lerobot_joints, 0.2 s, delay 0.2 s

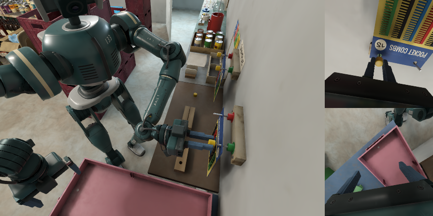R joints -17 111 13 121 105 -76 34, 354 -368 182, 0 0 -100, 0 100 0, 110. L joints 94 -6 -119 72 12 -101 115, 633 7 261, 90 42 11, -42 91 1, 21. Torso joints 380. Base. Camera 685 -269 706, -43 49 -76, 76 65 0
{"right_j1.pos": -17.4, "right_j2.pos": 111.2, "right_j3.pos": 13.3, "right_j4.pos": 120.6, "right_j5.pos": 105.2, "right_j6.pos": -75.5, "right_j7.pos": 34.3, "right_grip.pos": 100, "left_j1.pos": 93.9, "left_j2.pos": -6.5, "left_j3.pos": -118.6, "left_j4.pos": 72.2, "left_j5.pos": 12.4, "left_j6.pos": -101.2, "left_j7.pos": 115.2, "left_grip.pos": 19, "t1.pos": 379.6, "forward.pos": 0.0, "left.pos": 0.0, "turn_left.pos": 0.0}

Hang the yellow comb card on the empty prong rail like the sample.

{"right_j1.pos": -18.3, "right_j2.pos": 111.7, "right_j3.pos": 13.8, "right_j4.pos": 120.3, "right_j5.pos": 105.5, "right_j6.pos": -75.1, "right_j7.pos": 34.3, "right_grip.pos": 100, "left_j1.pos": 93.6, "left_j2.pos": -6.3, "left_j3.pos": -118.7, "left_j4.pos": 70.7, "left_j5.pos": 12.0, "left_j6.pos": -100.0, "left_j7.pos": 115.0, "left_grip.pos": 0, "t1.pos": 379.7, "forward.pos": 0.0, "left.pos": 0.0, "turn_left.pos": 0.0}
